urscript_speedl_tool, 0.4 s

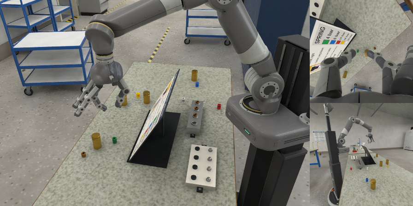R -175 537 845, 0 100 0, -92 0 -39, 31, tips 0 -28 176, 30 125 157, 0 26 178, -30 123 159. Base. Camera 854, -1 54 84, 100 2 0

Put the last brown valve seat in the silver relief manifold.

speedl(in_tool([-0.103, 0.117, 0.164, 0.00, 0.01, 0.18]), a=5)
rq_move(204)
set_thumb([0.000, 0.000, 0.000])
set_index([0.000, 0.000, 0.000])
set_middle([0.000, 0.000, 0.000])
set_ring([0.000, 0.000, 0.000])
set_base([0.000, 0.000, 0.000])
